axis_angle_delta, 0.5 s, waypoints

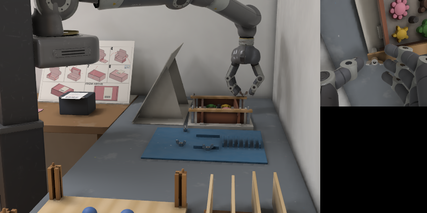R 819 -12 99, 0 1 -100, -58 81 1, 37, tips 0 -31 176, 30 28 178, 0 30 178, -30 28 178. Base. Camera -450 -1319 453, 54 81 -23, 83 -55 -1

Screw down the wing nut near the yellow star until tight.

position: -3.4 0.9 0.2; rotation: -0.88 -0.18 -0.44 1.1; gripper: 3.7; thumb: 0.0 0.0 0.0; index: 0.0 0.0 0.0; middle: 0.0 0.0 0.0; ring: 0.0 0.1 0.0
base: 0.0 0.0 0.0
